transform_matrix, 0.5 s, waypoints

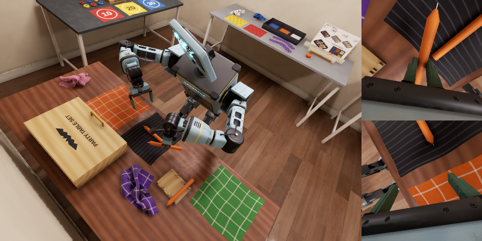R 443 -182 99, 0 37 -93, 95 -30 -12, 110. L 546 112 74, 0 0 -100, -84 -55 0, 20. Base. Camera 1048 412 1005, -58 -29 -76, -63 75 19
right matrix: 0.320 0.947 0.002 0.443 0.879 -0.298 0.373 -0.182 0.354 -0.118 -0.928 0.099; gripper: 0.110
left matrix: 0.547 -0.837 -0.001 0.546 -0.837 -0.547 -0.003 0.112 0.002 0.002 -1.000 0.074; gripper: 0.020
base: 0.000 0.000 0.000

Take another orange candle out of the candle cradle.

right matrix: 0.320 0.947 0.002 0.443 0.878 -0.298 0.374 -0.183 0.355 -0.118 -0.928 0.099
left matrix: 0.104 -0.995 -0.003 0.488 -0.995 -0.104 -0.006 0.022 0.006 0.003 -1.000 0.070; gripper: 0.015
